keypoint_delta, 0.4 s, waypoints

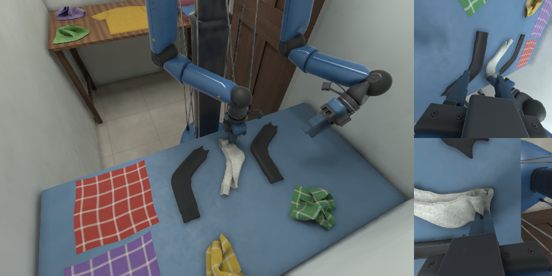R 119 667 504, 0 100 0, -39 0 92, 4. L 365 531 442, -63 74 -22, -70 -67 -25, 51. Base. Camera 1444, 2 79 61, 100 -2 0

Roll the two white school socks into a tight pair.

R498502509517500468487501529 L500500500 B500500500
